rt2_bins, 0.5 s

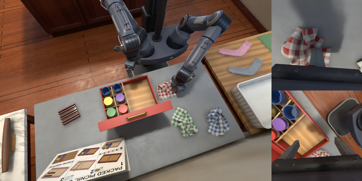R 331 -318 1011, 0 1 -100, -82 57 1, 100. L 472 -54 817, 0 0 -100, 100 0 0, 0. Base. Camera 759 -421 1730, -37 10 -93, 29 96 -2

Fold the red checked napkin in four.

0 128 128 128 128 128 128 24 134 128 132 127 139 117 172 128 128 128
